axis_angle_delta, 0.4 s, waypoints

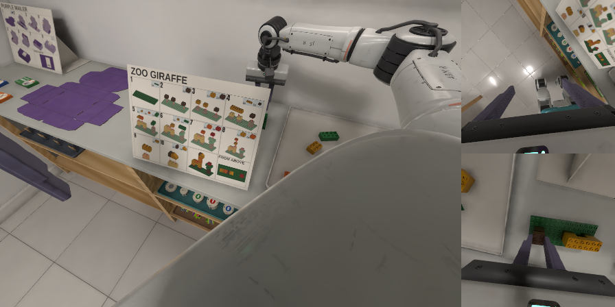R 515 -490 78, 8 -10 -99, 79 62 0, 30. L 346 138 295, 0 0 -100, 0 -100 0, 128. Base. Head -37 52. Camera 130 -46 499, 49 -37 -78, -60 -80 0

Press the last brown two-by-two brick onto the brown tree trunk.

right position: -0.1 -0.1 -1.4; rotation: 0.17 -0.28 -0.95 0.8; gripper: 2.0
left position: 0.0 0.0 0.0
base: 0.0 0.0 0.0
head: 0.1 0.0
